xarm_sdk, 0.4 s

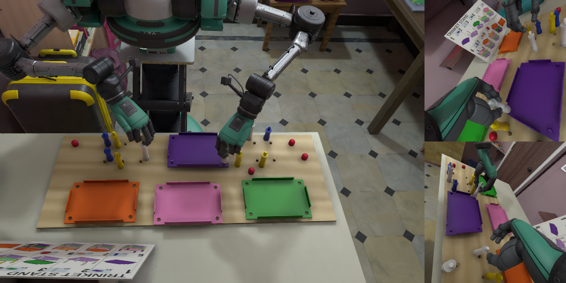R 457 -5 130, 0 -1 -100, 64 77 -1, 28, tips 15 25 124, 24 68 125, 6 69 125, -10 40 66, -21 39 60. L 478 249 94, 2 0 -100, -77 64 -1, 9, tips 15 -34 124, 24 -57 125, 7 -57 125, -10 -42 56, -22 -41 51. Camera 1029 158 862, -60 5 -80, 1 100 5
right.set_servo_cartesian([456.9, -5.5, 130.0, -179.7, 0.2, 140.5])
right.set_gripper_position(249)
right.move_thumb(14.9, 25.2, 124.2)
right.move_index(23.8, 68.2, 125.5)
right.move_middle(6.0, 68.5, 125.4)
right.move_ring(-9.8, 40.0, 66.2)
right.move_little(-21.4, 39.2, 59.6)
left.set_servo_cartesian([478.0, 248.8, 94.2, -179.2, 0.6, -129.7])
left.set_gripper_position(75)
left.move_thumb(15.2, -33.7, 123.8)
left.move_index(24.5, -57.0, 125.2)
left.move_middle(6.7, -57.5, 125.2)
left.move_ring(-9.9, -42.4, 56.0)
left.move_little(-21.6, -41.4, 51.3)

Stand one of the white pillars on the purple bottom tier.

right.set_servo_cartesian([456.8, -5.5, 130.1, -179.7, 0.2, 140.5])
right.move_thumb(15.0, 24.6, 124.4)
right.move_index(23.7, 67.7, 125.5)
right.move_middle(6.0, 68.2, 125.4)
right.move_ring(-9.9, 40.1, 65.9)
right.move_little(-20.9, 39.0, 59.0)
left.set_servo_cartesian([477.7, 248.5, 83.6, -179.0, 0.7, -129.6])
left.set_gripper_position(0)
left.move_thumb(17.1, -49.2, 118.0)
left.move_index(21.7, -49.0, 122.2)
left.move_middle(6.0, -48.6, 121.2)
left.move_ring(-10.0, -42.6, 55.6)
left.move_little(-20.9, -40.6, 52.1)
